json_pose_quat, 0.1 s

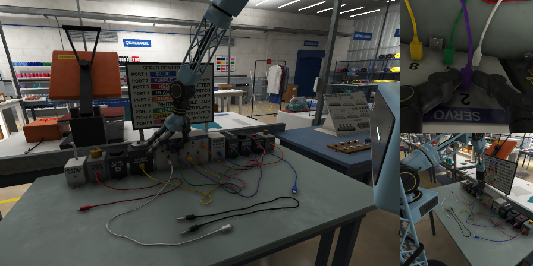R 825 -158 114, 22 3 -98, 35 93 10, 9, tips 0 -17 175, 30 126 156, 0 15 178, -30 126 156. Camera 196 412 451, 61 -73 -30, -77 -64 -1
{"arm": {"position": [0.825, -0.158, 0.114], "rotation": [0.104, 0.182, 0.977, 0.032], "gripper": 0.009, "thumb": [0.000, -0.017, 0.175], "index": [0.030, 0.126, 0.156], "middle": [0.000, 0.015, 0.178], "ring": [-0.030, 0.126, 0.156]}}

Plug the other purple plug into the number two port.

{"arm": {"position": [0.830, -0.161, 0.114], "rotation": [0.109, 0.182, 0.977, 0.032], "gripper": 0.000, "thumb": [0.000, 0.011, 0.161], "index": [0.030, 0.126, 0.155], "middle": [0.000, -0.027, 0.153], "ring": [-0.030, 0.126, 0.155]}}
